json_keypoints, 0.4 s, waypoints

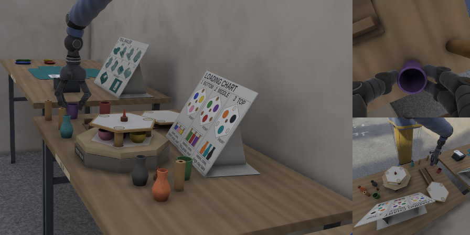R 581 127 59, 0 0 -100, -88 47 0, 38, tips 0 -31 176, 15 29 178, -15 30 178. Base. Camera 152 -1707 507, 44 86 -25, 90 -43 7
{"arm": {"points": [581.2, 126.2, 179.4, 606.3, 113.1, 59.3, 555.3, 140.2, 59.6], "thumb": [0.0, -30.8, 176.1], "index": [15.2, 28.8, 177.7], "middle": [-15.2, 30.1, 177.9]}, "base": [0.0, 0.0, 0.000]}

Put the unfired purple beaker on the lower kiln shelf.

{"arm": {"points": [585.4, 94.4, 240.6, 603.7, 84.5, 120.5, 565.6, 104.9, 120.8], "thumb": [0.0, -22.8, 174.1], "index": [15.2, 24.8, 176.8], "middle": [-15.2, 24.1, 176.9]}}
